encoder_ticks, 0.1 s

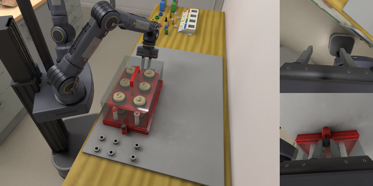R joints -28 49 -8 78 -27 85 -27, 473 -114 79, -24 -39 -89, 87 -50 -1, 20. L joints -28 2 -32 90 -19 87 -4, 382 334 263, 0 0 -100, 0 -100 0, 75. Torso joints 510. Base. Camera 227 -950 800, 17 67 -72, 97 -25 0
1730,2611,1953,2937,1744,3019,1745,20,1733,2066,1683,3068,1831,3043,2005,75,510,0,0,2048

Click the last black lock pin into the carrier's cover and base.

1732,2616,1953,2941,1743,3010,1747,0,1733,2066,1683,3068,1831,3043,2005,75,510,0,0,2048
